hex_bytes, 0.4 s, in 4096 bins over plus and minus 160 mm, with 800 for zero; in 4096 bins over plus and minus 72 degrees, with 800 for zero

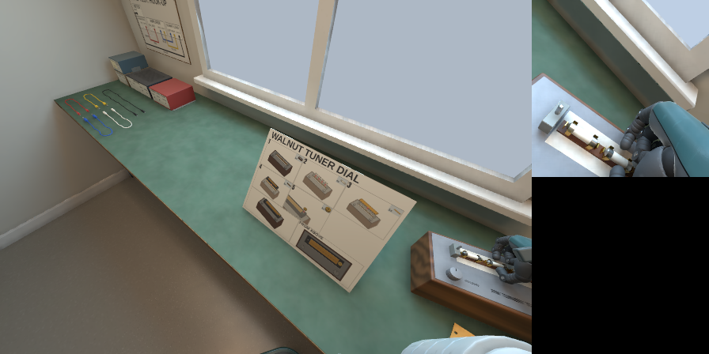R 552 517 191, 0 100 0, 41 0 91, 9, tips 17 29 107, 18 64 108, 6 43 72, -10 41 62, -22 39 57. Base. Camera 1432, 0 73 69, 100 0 0

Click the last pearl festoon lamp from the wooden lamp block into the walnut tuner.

94D8C462C8138097AFE5F80080080080080080080A80380E8028028217F880280C800800800
